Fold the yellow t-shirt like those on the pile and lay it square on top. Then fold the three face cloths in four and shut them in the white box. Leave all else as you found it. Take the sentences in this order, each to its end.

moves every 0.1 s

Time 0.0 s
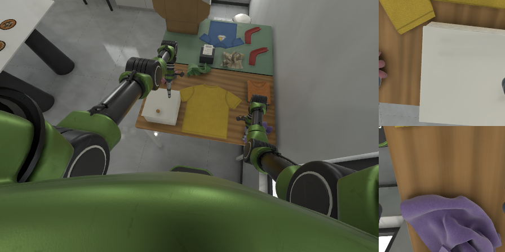C569 R591732335500600500515500599126t500425646i512574647m488574647e568644275 L472699396501600500485500401126t500575645i512426647m488426647e461603337

R500499499t500501500i500499500m500499500 L499498496t500499500i500501500m500501500
R499499499t500509500i500491500m500491500 L500498497t500491500i500509500m500509500
R499499499501502499500t500512500i500488500m500488500 L502498498501499501500t500488500i500512500m500512500e501505495
R498498500502504498500t500511500i500489500m500489500 L506498500503497502500t500489500i500511500m500511500e503508495
R497498500503506497500t500510499i500490499m500490499 L511498502505495502500t500489500i500511500m500511500e506509495
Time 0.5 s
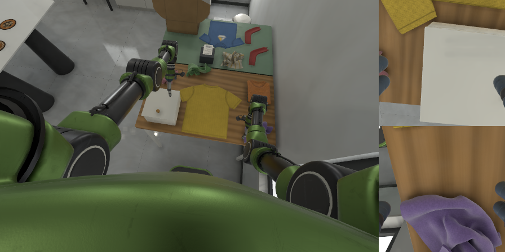C569 R591731335501600501517499598109t500436646i512562647m488562647e568645274 L473699396500600501486501401110t500564646i512437647m488437647e462605336

R495496500505509496500t500511500i500489500m500489500 L516497506507492503500t500489500i500511500m500511500e509505493
R493496500506512496500t500511500i500489500m500489500 L521497507509490504500t500489500i500511500m500511500e511507494
R492494500507514495500t500512500i500488500m500488500 L525496508510488504500t500489500i500511500m500511500e513507493
R492494499506515496500t500511500i500489500m500489500 L527495508510487504500t500489500i500511500m500511500e514506493
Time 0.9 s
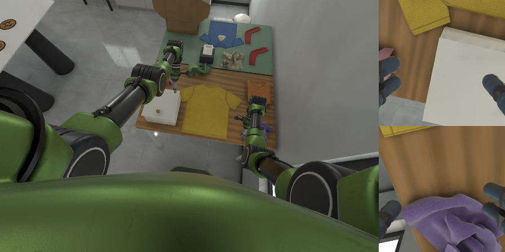C569 R589730335507600506530492595084t500449646i512550647m488550647e566647270 L480699400495599510497510401085t500552646i512450647m488450647e466608333

R492493498506515496500t500511500i500489500m500489500 L528495507510487503500t500489500i500511500m500511500e514506493
R492492498506515496500t500511500i500488500m500488500 L528495505510487503500t500489500i500512500m500512500e514506493
R491490496506515496500t500512500i500488500m500488500 L528494504510486502500t500489500i500512500m500512500e513506492
R490489495506516497500t500512500i500488500m500488500 L528494502509486501500t500488500i500512500m500512500e513505492
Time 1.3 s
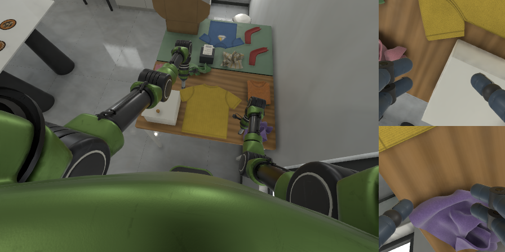C569 R586728335514598512546483587058t500462646i512536647m488536647e563649263 L490698403488597520513522403059t500539646i512463647m488463647e470611330

R489489493505516498500t500512500i500488500m500488500 L529494501508486500500t500494499i500504499m500504499e513505492
R489488493505516498500t500505499i500496499m500496499 L529493499508486500500t500483495i500513497m500513497e513505493
R489488492505515499500t500516495i500488497m500488497 L530493497507485500500t500494499i500504499m500504499e513505492
R489487491505515499500t500504499i500497499m500497499 L530492496507485499500t500486496i500512498m500512498e512505491
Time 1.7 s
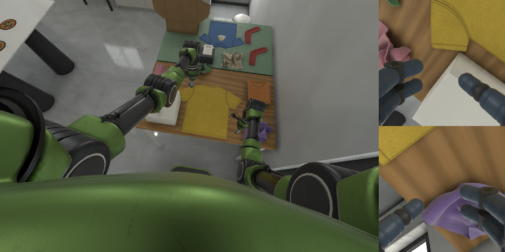C569 R583724333519597515562477575036t500474645i512526646m488526646e561651256 L500696404483595527530531410033t500524643i512474645m488474645e475614327

R488487490504515500500t500514496i500489498m500489498 L530492494506485498500t500506502i500497501m500497501
R488485489504515500500t500496502i500502501m500502501 L530491493506485498500
R487485488503515501500t500506499i500495499m500495499 L531492491505485497500
R486484487503515501500t500493503i500504502m500504502 L531492489505485497500i500497501m500497501
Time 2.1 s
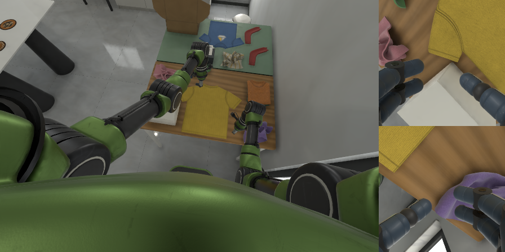C569 R579719330522596515574473561024t500480644i512521645m488521645e559652248 L511693402479593530546536419039t500529645i512472646m488472646e479616323

R486483487503515502500 L531492488504485496500
R485483486502515502500 L531492486503485496500
R485483484502515503500 L531491484502485495500
R484482484502515503500i500501500m500501500 L532491483502485495500
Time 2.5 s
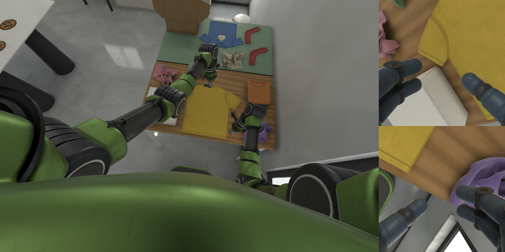C569 R574713325522596514585474546031t500476646i512523647m488523647e557652241 L523690398478593529562536431042t500530645i512471647m488471647e482619319

R484481483502515503500 L531491481501485494500
R483481482501515504500 L532491480500485494500
R483480481500514504500 L531491478500486493500
R482480480500514505500 L533490477499486493500
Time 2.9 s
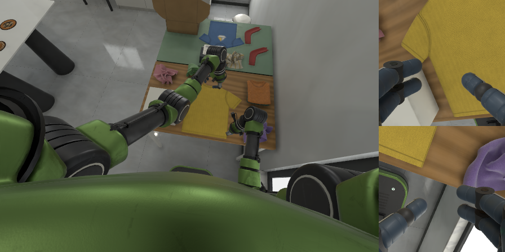C569 R568706319521597512593477529032t500475646i512524647m488524647e555652233 L534687392480594526576532444042t500530645i512471647m488471647e485621314

R482479480500514505500 L532491475498486493500
R481478480500514505500 L533490473497486493500
R481478479499513506500 L532490472497486493500
R480477478499513506500 L532489471496486492500
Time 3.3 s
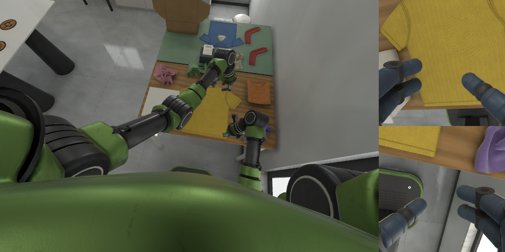C569 R562699313516598508598483513032t500475646i512524647m488524647e554652226 L546684383483597519587524457042t500530645i512471647m488471647e488624310

R480476477499512507500 L532489469495486492500
R479475477498512507500 L532489468495487491500
R479475476498512507500 L532488466494487491500
R479474476497512507500 L532487466493487491500
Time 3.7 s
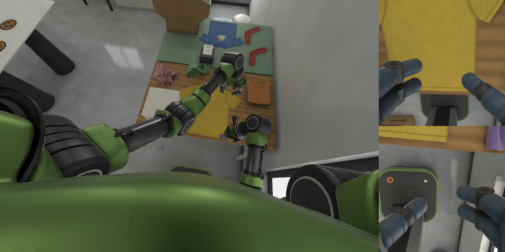C569 R554690305509599504600491498032t500475646i512524647m488524647e553650218 L558681372491599511595512471042t500530645i512471647m488471647e490627305

R480476477497510507500 L528488467493489492500
R483479480497508506500 L524489472494491493500
R487484485498506505500 L517491478495493495500
R491489489499505503500 L511494485496495496500
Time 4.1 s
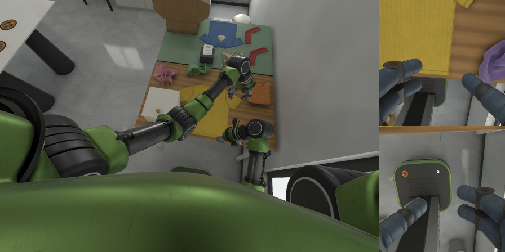C569 R548683298502600501599498487032t500475646i512524647m488524647e552649213 L568677362498600502598502483042t500530645i512471647m488471647e491628301

R494493494499503502500 L506496490
hold
hold
hold
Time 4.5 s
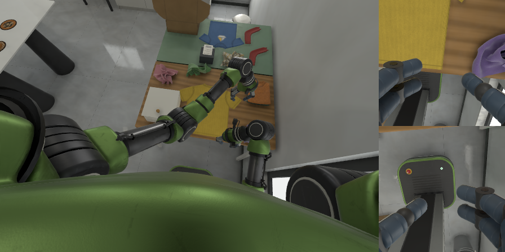C569 R547681296500600500599500485032t500475646i512524647m488524647e552648211 L570676359500600500599500485042t500530645i512471647m488471647e491629300

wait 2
R498499498 L498498499
L497498499
hold
L498499499
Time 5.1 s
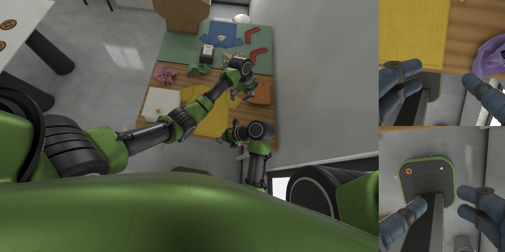C569 R547681296500600500599500485032t500475646i512524647m488524647e552648211 L569676359500600500599500485042t500530645i512471647m488471647e491629300

hold
hold
B501500500
B508498500
B519495500
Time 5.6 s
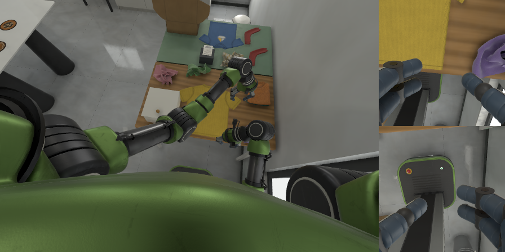C569 R547681297500600500599500485032t500475646i512524647m488524647e552648212 L570675360500600501599500485042t500530645i512471647m488471647e491629301

B531491500
B541489501
R502502505 B548487501
B550487500
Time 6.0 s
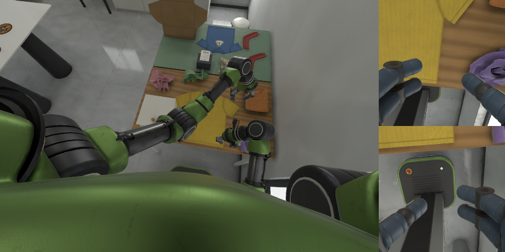C569 R547682302500600500599500485032t500475646i512524647m488524647e551649215 L570676365500600500599500485042t500530645i512471647m488471647e490629304

B548487500
B542489501
B533491501
B522495500
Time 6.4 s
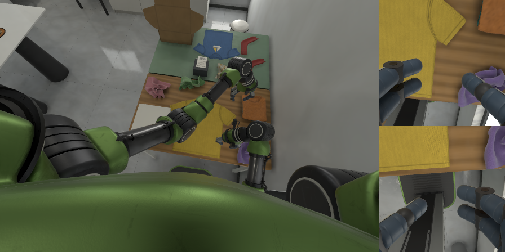C570 R546689295500600499599500486032t500475646i512524647m488524647e552655207 L568684358500600500599500486042t500530645i512471647m488471647e490637296

hold
hold
hold
hold
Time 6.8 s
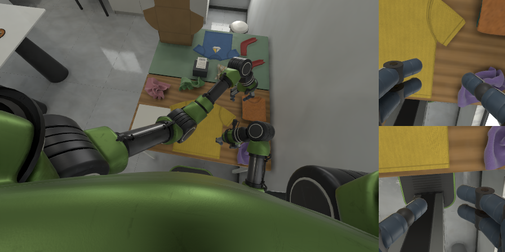C570 R546688294500600500599500486032t500475646i512524647m488524647e553655209 L568683358500600501599500486042t500530645i512471647m488471647e491637298

hold
hold
hold
hold
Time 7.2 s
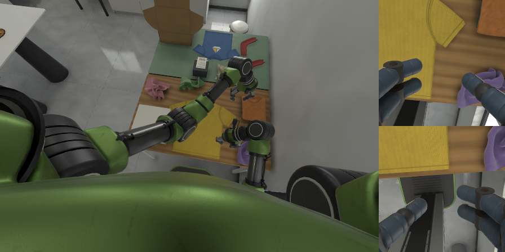C570 R547689295500600500599500486032t500475646i512524647m488524647e553656210 L568683359500600500599500486042t500530645i512471647m488471647e491636299

hold
hold
R498500498 L498500498
R499505500e500506502 L499504500e501504502
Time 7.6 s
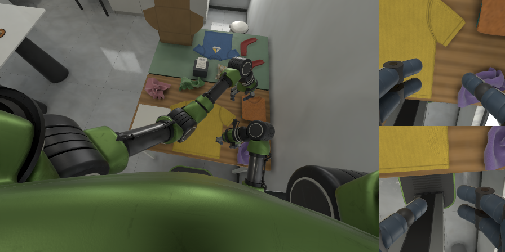C570 R547689295500600500599500486032t500475646i512524647m488524647e553655210 L568683359500600500599500486042t500530645i512471647m488471647e491637299

R499511501e500512502 L499510501e501510502
R500517500e500519502 L499517501e501518501
R499523499e500523501 L499523499e500523500
R499528499e500525500 L499528498e500525500
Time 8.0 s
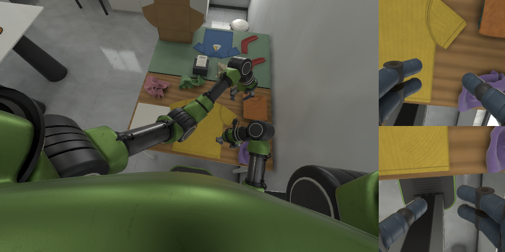C569 R546685295500600500599500485032t500475646i512524647m488524647e551651209 L568680358500600500599500485042t500530645i512471647m488471647e490631299

R498530499e500525499 L499530498e500525500
R499528499e500525500 L499528499e500524501
R499526499e500525500 L499525499e500524501
R499525499e500525501 L499524500e500525501
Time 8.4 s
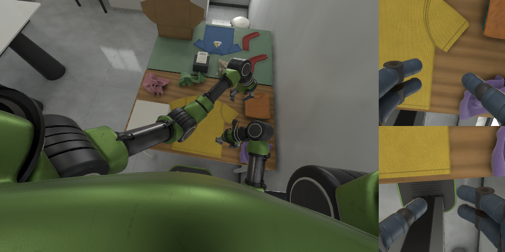C569 R546685296500600500599500485032t500475646i512524647m488524647e552649210 L568679359500600500599500485042t500530645i512471647m488471647e490630300

R499525499e500526501 L499525499e500525500
R499524499e500526501 L499524499e500525501
R499524499e500526501 L499524499e500525500
R499525499e500526501 L499524499e500525501
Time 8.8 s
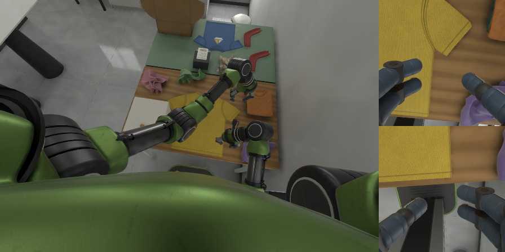C569 R546683297500600500599500485032t500475646i512524647m488524647e551647211 L569678360500600500599500485042t500530645i512471647m488471647e490628301

R499526499e500526501 L498525499e500525501
R499524499e500526501 L498524499e500525501
R499523499e500526501 L499523499e500525501
R499524499e500526501 L499524499e500525501
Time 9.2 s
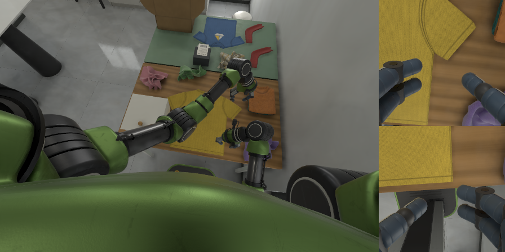C569 R545688294500600500599500486032t500475646i512524647m488524647e551652209 L567683358500600500599500486042t500530645i512471647m488471647e489633298

R499526499e500526501 L499525499e500525501
R499525499e500526501 L499525499e500525501
R499525499e500526501 L499525499e500525501
R499524499e500526501 L499524499e500525501
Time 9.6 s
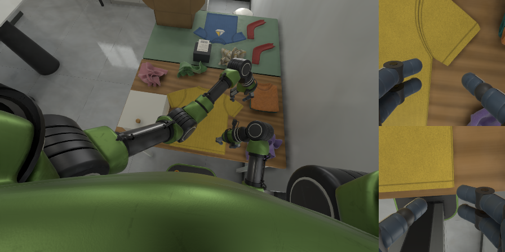C569 R543689295500600500599500485032t500475646i512524647m488524647e548653209 L565684358500600500599500485042t500530645i512471647m488471647e487634299

R499522499e500526502 L499521500e500525501
R499517499e501525503 L499516500e501523501
R499510500e501518503 L499510500e501516501
L499504499
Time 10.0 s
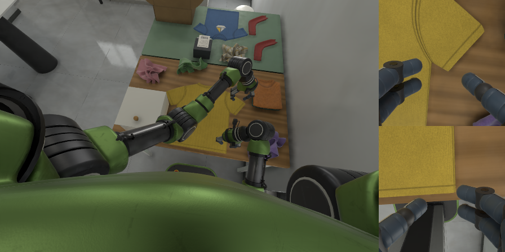C569 R548682296500600500599500484032t500475646i512524647m488524647e552649211 L570677359500600500599500485042t500530645i512471647m488471647e492630300

hold
hold
hold
R499501499
R499505499e500504500 L499504499e500504500
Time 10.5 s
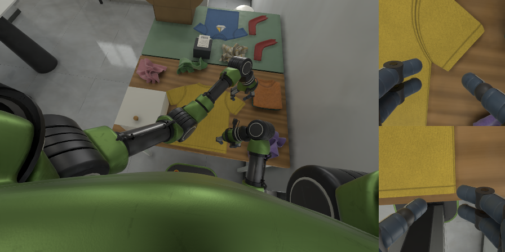C569 R548682296500600500599500484032t500475646i512524647m488524647e553649211 L570676359500600500599500484042t500530645i512471647m488471647e492630300

R499512499e500512500 L499512499e500512500
R499521499e500520500 L499522499e500520500
R499528499e500525500 L499528499e500525500
R499530499e500526499 L499530500e500526500
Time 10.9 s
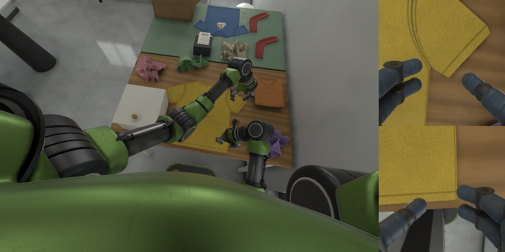C569 R547686299500600500599500486032t500475646i512524647m488524647e553651213 L568681362500600500599500486042t500530645i512471647m488471647e491632302

R499528499e500526500 L499528500e500526500
R499522499e500526502 L499521499e500525501
Re500519503 L499511499e500518501
hold
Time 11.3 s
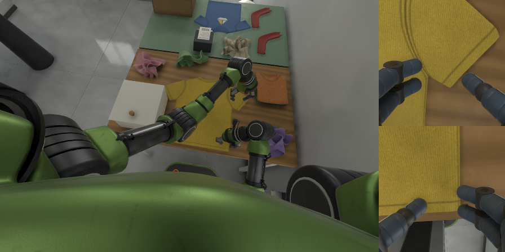C569 R544683296500600500599500484032t500475646i512524647m488524647e548649211 L567677359500600500599500484042t500530645i512471647m488471647e489630301

hold
hold
hold
R499501499 L500500500500501500500
R498501498 L501500500500503500500
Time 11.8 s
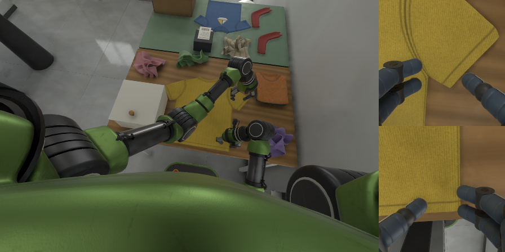C569 R544682296500600500599500484032t500475646i512524647m488524647e549649211 L568677360500600500599500483042t500530645i512471647m488471647e489630301

R498502497 L503500501500505500500
R497502496 L504501502500508500500
R497504495500501500500 L506502503500511500500
R496505495 L507504503500514500500
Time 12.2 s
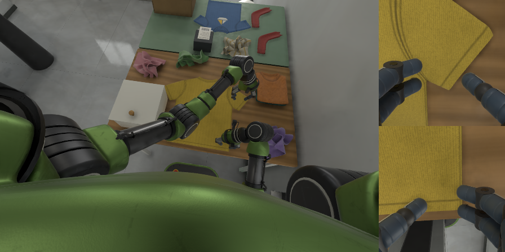C569 R544683295500600500599500483032t500475646i512524647m488524647e549649210 L569677360500600500596500473042t500530645i512471647m488471647e491627304

R496505495 L507507503500516500500
R497506497501501500500 L506508503500517500500
R498506497 L504511502500517500500
R499507498 L503513501499516499500
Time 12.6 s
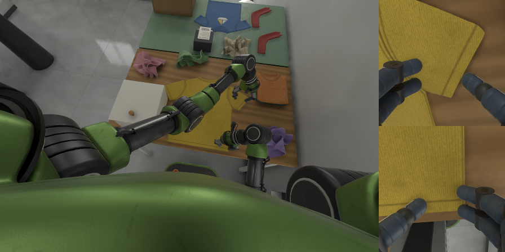C569 R543686294500600500598500482032t500475646i512524647m488524647e549648207 L572681362500600500589501454042t500530645i512471647m488471647e495621308

R499506499 L502515500499513499500
R499505500 L500515500500509500500
R499503500 L499514499500505500500
R499502499 L499511499
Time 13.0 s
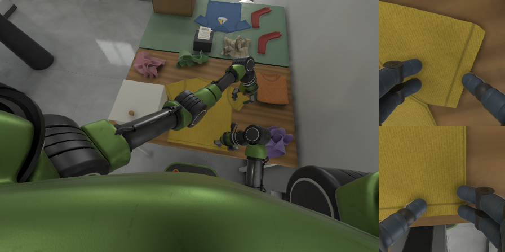C569 R543687294500600500598500482032t500475646i512524647m488524647e548648207 L572686362500600500583500445042t500530645i512471647m488471647e497616311

R499501499
L499502499
hold
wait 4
L500499500
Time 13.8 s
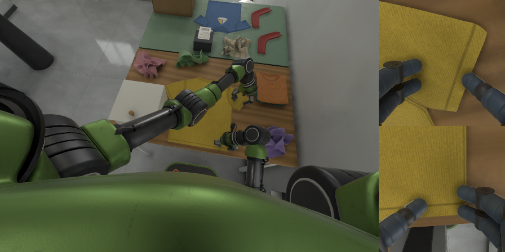C569 R543688294500600500598500482032t500475646i512524647m488524647e548648207 L572688362500600500583500445042t500530645i512471647m488471647e498615311

hold
hold
L499499499
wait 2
R499501500 L498501499
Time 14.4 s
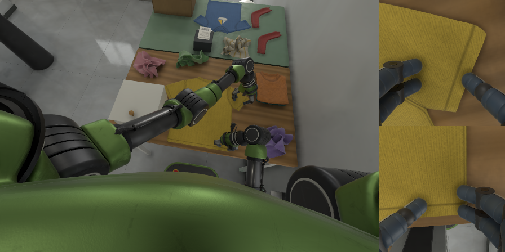C569 R543688294500600500598500482032t500475646i512524647m488524647e548648207 L572688362500600500583500445042t500530645i512471647m488471647e498615311

R499503500 L498502499
R498504500 L498504499
R498504499 L498503500
L497503500
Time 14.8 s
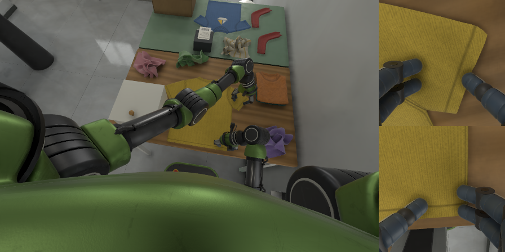C569 R543689295500600501598500482031t500476645i512524647m488524647e549648207 L572688362500600500583500445042t500530645i512471647m488471647e498615312

hold
Rt500498500 L498503499t500500501
L498503499
hold
Li500499500m500499500
Rt500498501
Rt500503501i500495500m500495500 Lt500495500i500505500m500505500
R498502499 L496503500
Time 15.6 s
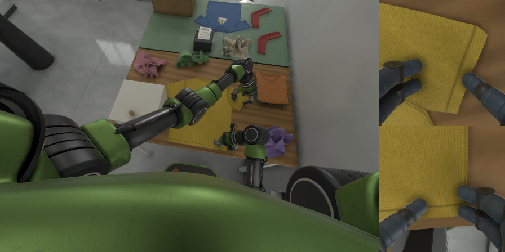C569 R546688298500600501599500483031t500476645i512524647m488524646e552647210 L575688365501600500584499445041t500530646i512472646m488472646e501614315

R496503499t500504500i500495500 L495503501t500495500
R496503500t500505500i500495500m500495500 L494503501t500495500i500505500m500505500
R496503500t500505500i500495500m500495500 L494503501t500495500i500505500m500505500
R496503500t500504500i500495500 L494503501t500495500m500505500
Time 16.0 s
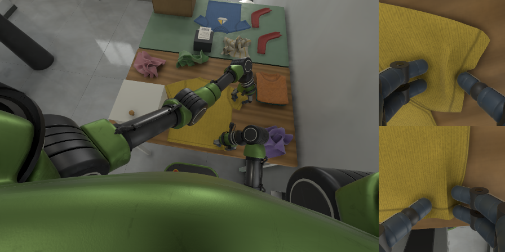C569 R544688298500600501599500483020t500481645i512518647m488518646e553647210 L574688366501600500584499445030t500525646i512478646m488478646e500614315

R495503499t500504500i500495500m500496500 L494503501t500495500i500505500m500505500
R495503499t500504500i500495500m500496500 L495503501t500495500i500504500m500505500
R496502499t500504500i500495500m500496500 L494503502t500495500i500504500m500505500
R497502499t500503501i500495500m500496500 L494503502t500495500i500504500m500505500
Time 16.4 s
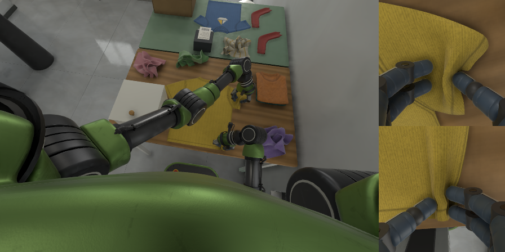C569 R540689295500600501598500482009t500486645i512512647m488513646e550648207 L570688364501600500583499445019t500519645i512483646m488483646e497616312

R497502499t500503501i500495500m500496500 L494503502t500496500i500504500m500505500
Rt500504500i500495500m500496500 L494503501t500496500i500504500m500505500
Rt500504500i500495500m500496500 L494503501t500496500i500504500m500505500
Rt500505500i500494500m500495500 Lt500496500i500504500m500505500
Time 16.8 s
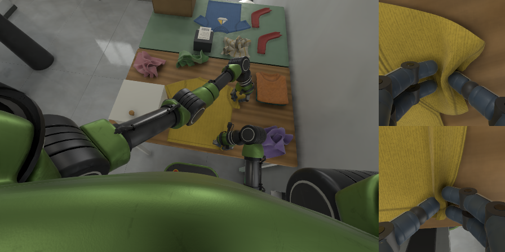C569 R539689295500600501598500482002t500490645i512508647m488510647e551648207 L569688365501600500583499445009t500515645i512488646m488489646e496616313

Ri500494500m500495500 L496503500t500496500i500504500m500505500
Rt500502500i500494499m500495500 Li500504500m500505500
Rt500500499i500494499m500494500 Lt500497500m500505500
Rt500500499i500497499m500493499 Lt500496501i500504501m500505500
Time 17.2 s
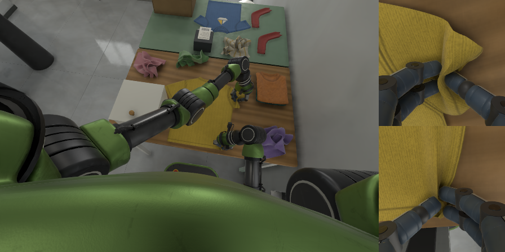C569 R542688298500600501599500483000t500490646i512505648m488507648e554647210 L571688368500600500584499445002t500511645i512492646m488493647e498615315

Rm500495499 Li500504501m500505500
Rt500512496i500491496m500492496 Lt500498500i500505500m500506499
Rt500523488i500482490m500484491 Lt500501499i500506499m500506499
Rt500532479i500474484m500476485 Lt500495498i500504498m500505498
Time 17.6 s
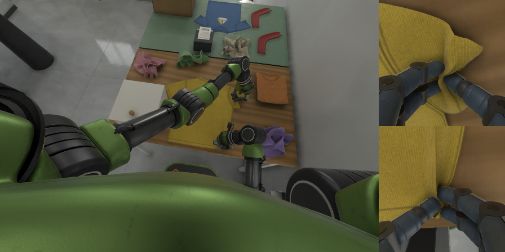C569 R542688298500600501599500483000t500491645i512503647m488504647e554647210 L571688368500600500584500445000t500511646i512495647m488495648e498615315

Rt500531480 Lt500482492i500513494m500514493
Lt500471484i500520488m500521487
Lt500468480i500523486m500525485
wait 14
L498501499
R499501499 L497499499500499500500
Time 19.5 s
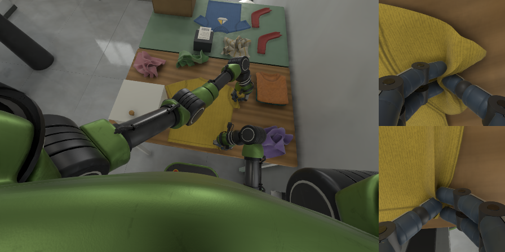C569 R539689295500600501598500482000t500492645i512503646m488504646e551648207 L569688365500600500583500445000t500508645i512497646m488496647e496616313

R499499499499500499500 L496494499
R498497499 L494488500500498499500
R496494500499500498500 L492481500500496499500
R495492500500500497500 L489477501499495498500t500470481
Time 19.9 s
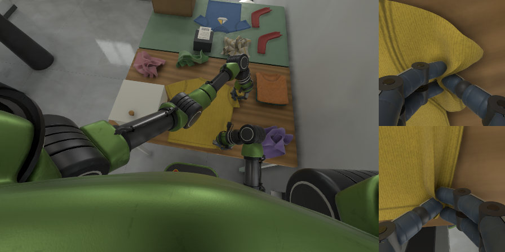C569 R539687295501600500598499482000t500492645i512502646m488504646e551648207 L566684365501600500585499447000t500508645i512497646m488496647e493620311

R494491500500500496500 L486476501498494498500
R494491500500500495500 L484475502498493497500
R492491500499500495500 L482477503498491497500
R492492500499500495500 L480479503498490497500
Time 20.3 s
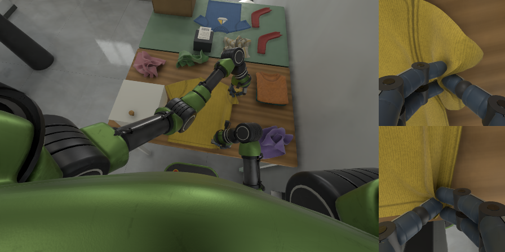C569 R537684295507600499598493482000t500492645i512502646m488504646e554648209 L561676366505600498589494456000t500508645i512497646m488496647e488625309

R491492501499500495500 L478480504498489497500
R491493501499500494500 L477482503498489496500
R490494501499500493500 L476485503497488496500
R490495501499500493500 L475487504497488496500
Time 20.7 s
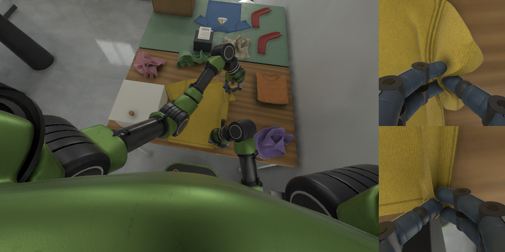C569 R534682296515599498597485482000t500492645i512502646m488504646e558650212 L554670367510599496594489469000t500508645i512497646m488496647e481630307

R490496501499500493500 L474490504497487496500
R490496501499500493500 L474493504497487496500
R490497500499500493500 L473496504497487496500
R489498501499500493500 L473499504497487496500
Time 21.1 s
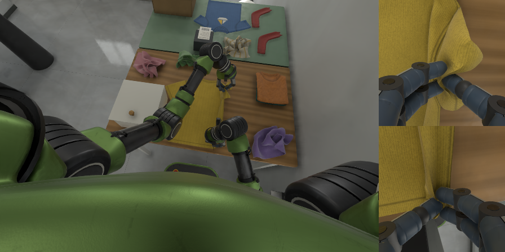C569 R531681296523597496596477483000t500492645i512502646m488504646e560651217 L545667369516599494597483485000t500508645i512497646m488496647e475635304

R489499501499501493500 L473502505498487495500
R489500501499501493500 L475504504498487495500
R490501501499500494500 L475507504497488496500
R491502501499500494500 L477509504497488496500
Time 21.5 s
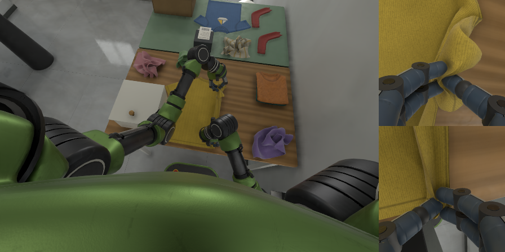C569 R528681297531595495593469483000t500492644i512502646m488504646e561652223 L536669371522597493597478500000t500508645i512497646m488496647e468640301

R491503501499500494500 L478512504498489497500
R492504501499500494500 L479515503498490497500
R492505500499500495500 L481517502498491497500
R493505500500500496500 L482519502498491497500
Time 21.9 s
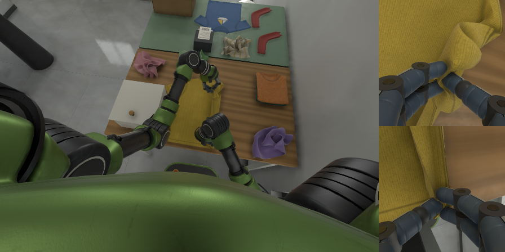C569 R525683298537592493591462483000t500492644i512502646m488504646e560653227 L529675373527596494596474513000t500508645i512497646m488496647e463643297

R494506500500500496500 L485520502499492497500
R496507500500500497500 L487521501499493498500
R497506500500500498500 L490519501500495498500
R497505500500500498500 L493517500500497499500
